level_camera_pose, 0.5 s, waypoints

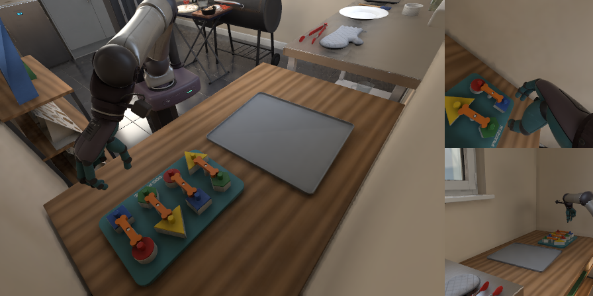R -276 381 300, 0 100 0, -65 0 -76, 50, tips 15 14 125, 24 79 125, 6 79 125, -10 41 66, -22 39 59. Base. Camera 564, -5 72 69, 100 7 0
R431595325500600500435500424050t500500500i500500500m500500500r500500500l500500500 B500500500

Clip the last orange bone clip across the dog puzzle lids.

done
